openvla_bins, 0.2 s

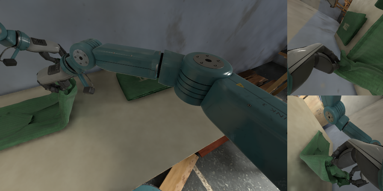R -309 -24 419, -37 38 85, -92 -2 -39, 0, tips 13 42 123, 21 54 125, 4 54 124. L -398 -163 544, -16 33 93, -83 46 -31, 0, tips 14 -42 122, 22 -55 125, 4 -55 125. Base. Head 0 49. Camera 513, 0 -66 -75

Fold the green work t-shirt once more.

123 126 122 129 127 131 0 128 128 128 128 128 128 128 128 128 122 126 121 128 127 129 0 128 128 128 128 128 128 128 128 128 128 128 128 128 128
